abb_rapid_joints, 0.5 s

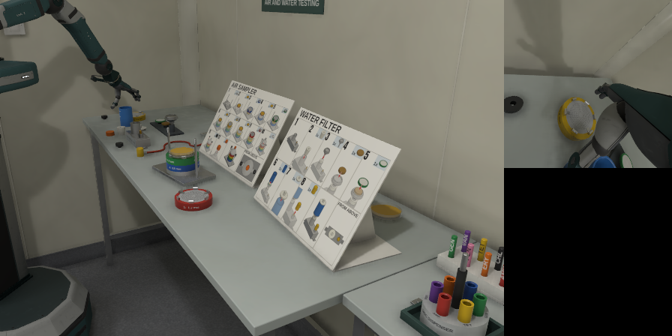R joints -79 66 80 -5 0, 178 665 924, 1 4 -100, 20 98 4, 96, tips 15 -36 106, 21 130 107, 4 130 108. Torso joints 812. Base. Camera 1403 -1165 1412, -28 89 -36, 95 31 0
MoveAbsJ [-78.6,65.7,80.4,-5.3,0.0], vmax, fine, tool0;
g_MoveTo 96.0;
Set_thumb [14.9,-36.3,106.1];
Set_index [21.3,129.6,107.5];
Set_middle [4.0,130.1,108.5];
Set_torso [812.4];
Set_base [0.0,0.0,0.0];

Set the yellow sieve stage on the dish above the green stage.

MoveAbsJ [-78.4,76.0,65.2,-0.4,-0.2], vmax, fine, tool0;
Set_thumb [14.9,-31.3,110.9];
Set_index [21.2,124.4,112.2];
Set_middle [4.0,125.1,112.5];
Set_base [-0.1,0.0,0.0];
